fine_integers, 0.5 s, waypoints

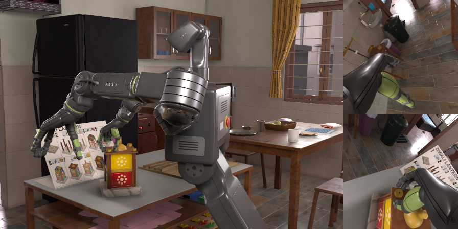R 466 -192 210, 0 0 -100, 98 18 0, 32, tips 15 23 124, 24 70 126, 6 70 125, -10 41 64, -22 40 58. L 313 399 326, 1 0 -100, -100 0 -1, 96, tips 15 12 123, 21 -106 124, 4 -106 125, -13 -107 122, -28 -104 102. Base. Camera -313 1326 574, 31 -94 -12, -95 -31 1
46557,-19180,21039,-20122,-24069,29,3171,1496,2321,12424,2428,7019,12568,575,6965,12550,-1003,4100,6446,-2175,3970,5778,31326,39850,32627,-22196,22210,-100,9600,1505,1198,12309,2109,-10566,12423,397,-10620,12530,-1254,-10691,12154,-2814,-10437,10222,0,0,0

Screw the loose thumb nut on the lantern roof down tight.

46810,-19163,21065,-11788,-29072,-35,3220,1509,2279,12427,2433,7072,12571,575,6984,12556,-1004,3999,6567,-2087,3863,6007,31350,39916,32598,-22192,22202,-88,9600,1502,1196,12309,2112,-10564,12424,396,-10618,12530,-1256,-10691,12154,-2816,-10435,10223,3,8,0
